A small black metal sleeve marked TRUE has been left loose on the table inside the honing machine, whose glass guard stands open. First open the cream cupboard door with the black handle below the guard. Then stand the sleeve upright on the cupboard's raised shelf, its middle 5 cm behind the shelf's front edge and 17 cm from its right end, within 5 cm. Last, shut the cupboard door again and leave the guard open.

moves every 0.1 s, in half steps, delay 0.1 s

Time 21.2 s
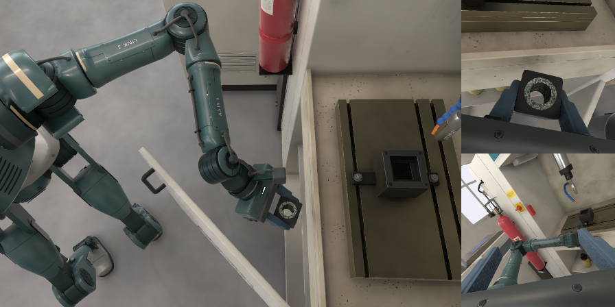C566 R413600280584507554550532419110e350654203 L518699296565571474463500407050e467649383

R498540500e500540500 L498536500e500538500
R498544500e500544500 L498540500e498544502
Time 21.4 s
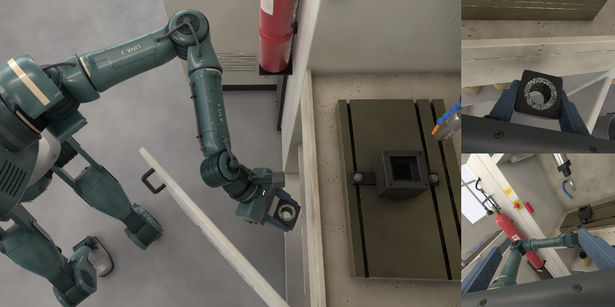C566 R413604280584507554550531419110e350658203 L518703296565571474463500407050e467653383

R498546500e500546500 L498546500e498546502
R498544500e500546500 L500542500e498546502
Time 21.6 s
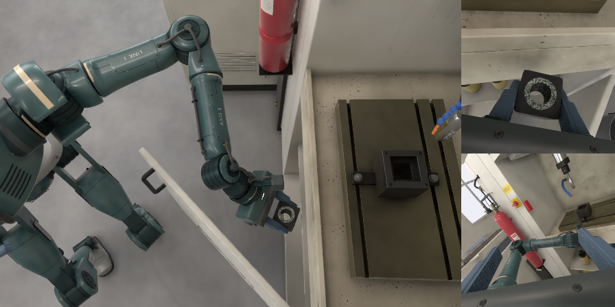C566 R413608280584507554550531419110e350660203 L518707296565571474463500407050e467655383

R498540500e502542502 L498536500e498544502
R498542500e500542500 L498538502e498542502
